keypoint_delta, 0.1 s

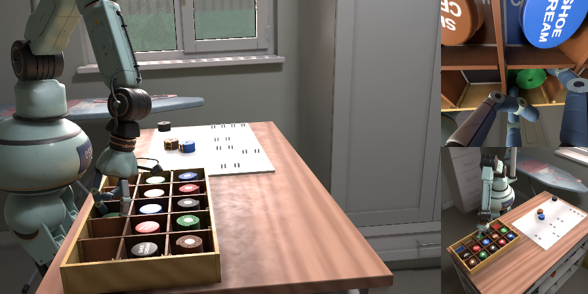R -280 428 913, -28 96 -10, -37 -21 -90, 55, tips 0 28 103, 59 34 146, -10 3 148. Base. Camera 475, -1 30 95, 100 4 0

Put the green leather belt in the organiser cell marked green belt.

R503465510503502503499500495t500500499i503502501m501501500 B500500500
